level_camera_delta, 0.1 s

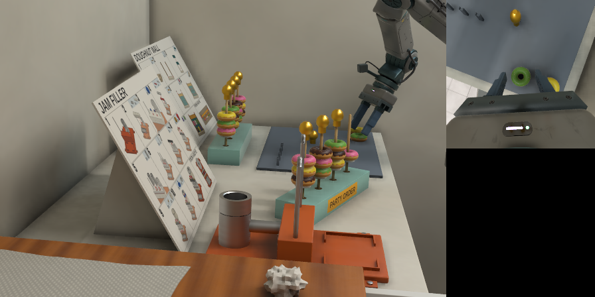R 393 440 1831, -48 87 -13, -28 -1 96, 62. Base. Camera 485, 1 27 96, 100 -2 0

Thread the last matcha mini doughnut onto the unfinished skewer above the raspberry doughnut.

R500515500 B500500500
